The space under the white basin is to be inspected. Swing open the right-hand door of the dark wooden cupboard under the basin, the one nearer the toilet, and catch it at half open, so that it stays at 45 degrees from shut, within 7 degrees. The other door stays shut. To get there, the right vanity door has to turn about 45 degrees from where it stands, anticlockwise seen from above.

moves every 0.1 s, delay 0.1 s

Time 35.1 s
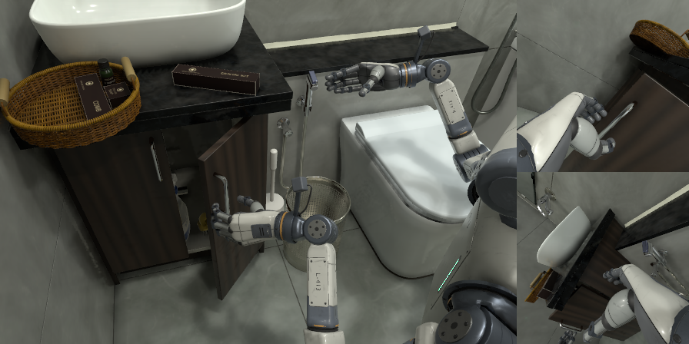C543 R551618453419514443445516582096t515488623i521606624m504606625r487607622l472604602e636658428 L482657384450535579585500553044t515483624i521424625m504424625r488423621l472421609e532676302

L509500479500501500500
L509500478e501502477
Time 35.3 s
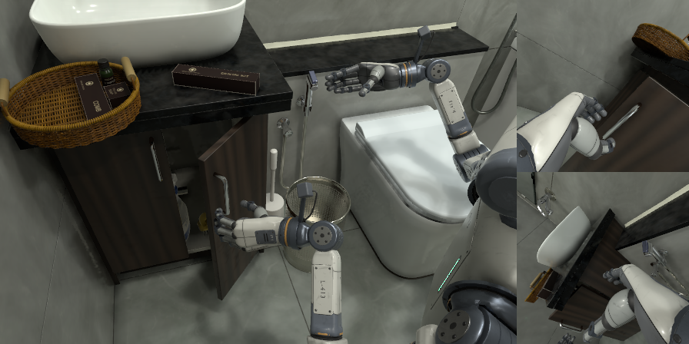C543 R551618453419514443445516582096t515488623i521606624m504606625r487607622l472604602e636658428 L484657380450535580585500553044t515483624i521424625m504424625r488423621l472421609e533677298

L508500479500502500500
L507500481500503500500
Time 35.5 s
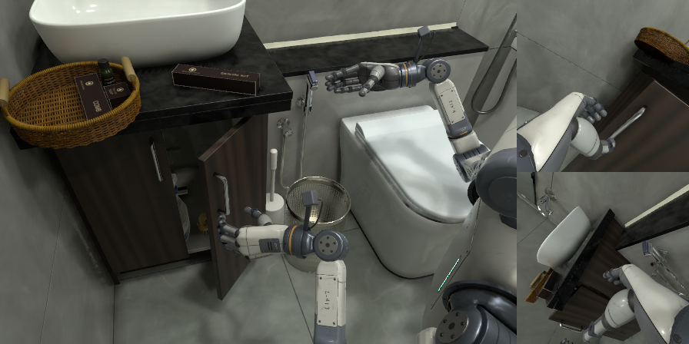C543 R551618453419514443445516582096t515488623i521606624m504606625r487607622l472604602e636658428 L486657375451535580586501552044t515483624i521424625m504424625r488423621l472421609e534677293

L505500484500503500500
L504501488
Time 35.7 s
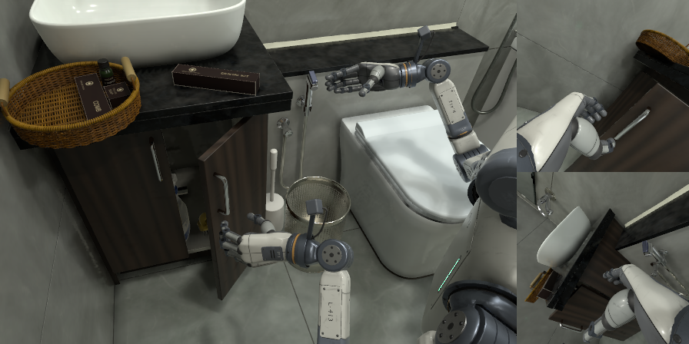C543 R551618453419514443445516582096t515488623i521606624m504606625r487607622l472604602e636658428 L488657372453535581587501550044t515483624i521424625m504424625r488423621l472421609e534677288

L502500492
hold
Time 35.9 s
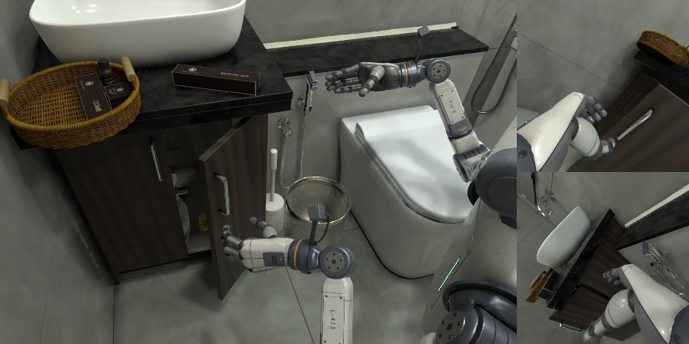C543 R551618453419514443445516582096t515488623i521606624m504606625r487607622l472604602e636658428 L488657370453535581587501549044t515483624i521424625m504424625r488423621l472421609e535677286

hold
hold
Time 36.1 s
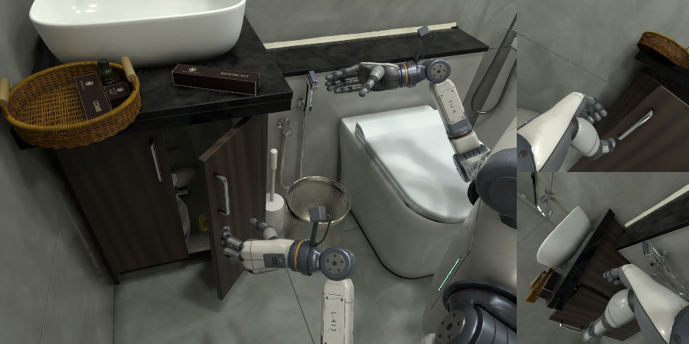C543 R551618453419514443445516582096t515488623i521606624m504606625r487607622l472604602e636658428 L488657369453535581587501549044t515483624i521424625m504424625r488423621l472421609e535677286

hold
hold
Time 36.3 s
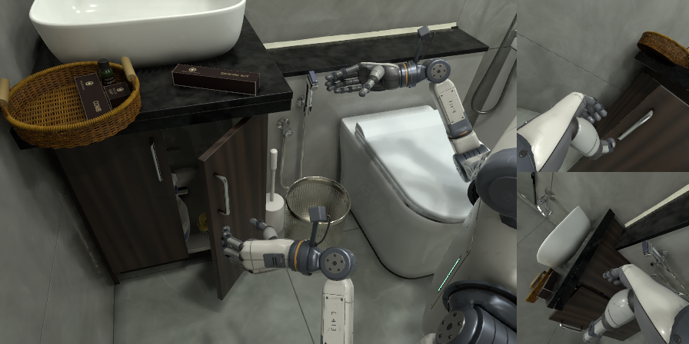C543 R551618453419514443445516582096t515488623i521606624m504606625r487607622l472604602e636658428 L488657369453535581587501549044t515483624i521424625m504424625r488423621l472421609e535677286

hold
hold
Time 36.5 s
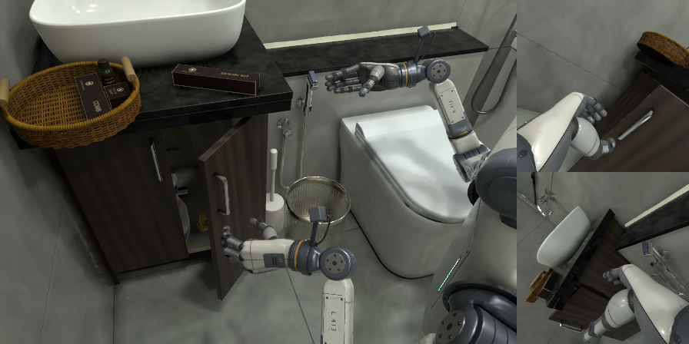C543 R551618453419514443445516582096t515488623i521606624m504606625r487607622l472604602e636658428 L488657370453535581587501549044t515483624i521424625m504424625r488423621l472421609e535677286

hold
hold
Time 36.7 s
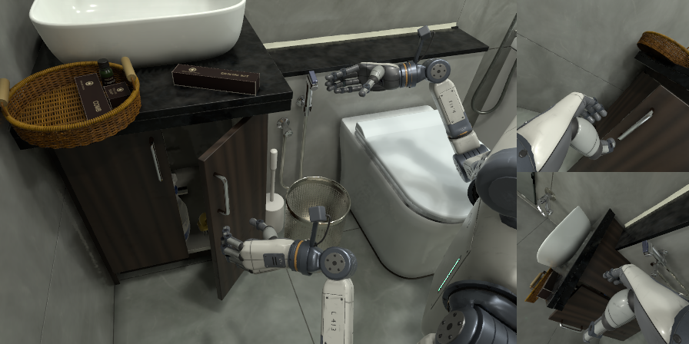C543 R551618453419514443445516582096t515488623i521606624m504606625r487607622l472604602e636658428 L488657370453535581587501549044t515483624i521424625m504424625r488423621l472421609e535677286

done
